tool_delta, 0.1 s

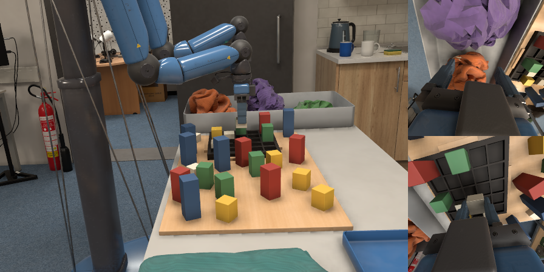R 108 360 1247, 0 100 -1, -8 -1 -100, 37. L 137 295 1586, 0 100 0, -4 0 -100, 94. Base. Camera 480, -2 32 95, 100 6 0

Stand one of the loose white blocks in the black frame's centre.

R502485523501500496464 L500500500 B500500500
